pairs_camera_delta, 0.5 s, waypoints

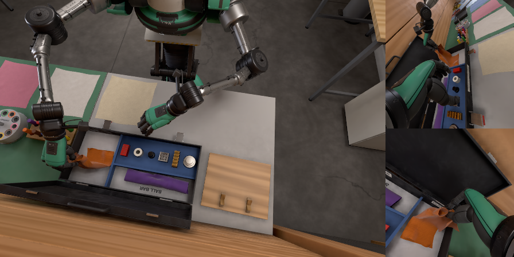R -431 123 712, -3 39 92, -17 90 -39, 0, tips 11 42 124, 22 51 126, 3 53 127, -12 47 122, -28 49 109. L -137 -18 733, -15 39 91, 96 -17 24, 70, tips 14 -5 124, 21 -89 126, 4 -89 125, -12 -90 122, -27 -89 109. Base. Camera 1687, 1 -35 -94

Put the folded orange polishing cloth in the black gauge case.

R: position x=-1 y=+33 z=+27 rotation rx=-3.2 ry=-0.7 rz=+0.3 thumb thumb_x=+5 thumb_y=+13 thumb_z=-4 index index_x=-2 index_y=-10 index_z=-4 middle middle_x=+1 middle_y=-8 middle_z=-3 little little_x=+0 little_y=+1 little_z=+0 | L: position x=+0 y=+0 z=+0 grip=+1 thumb thumb_x=+0 thumb_y=+0 thumb_z=+0 index index_x=+0 index_y=+0 index_z=+0 middle middle_x=+0 middle_y=+0 middle_z=+0 ring ring_x=+0 ring_y=+0 ring_z=+0 little little_x=-1 little_y=-2 little_z=+0 | base forward=+0 left=+0 turn_left=+0.0
